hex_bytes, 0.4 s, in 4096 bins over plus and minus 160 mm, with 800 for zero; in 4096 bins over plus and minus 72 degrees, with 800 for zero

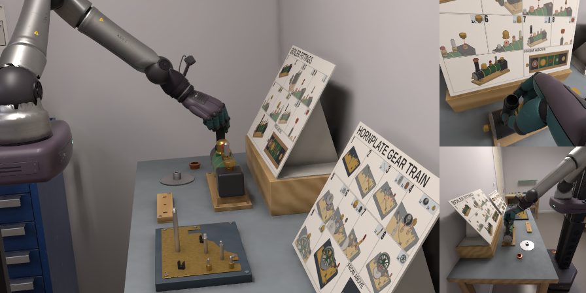R -26 431 1700, 24 89 39, 85 1 -53, 11, tips 16 29 124, 16 64 126, 7 45 62, -10 43 56, -22 41 51. Base. Camera 584, -2 27 96, 100 6 0

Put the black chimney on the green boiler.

800800800800800800C167FA7328037F58DF8068017F38418027E38377FB800826800800800
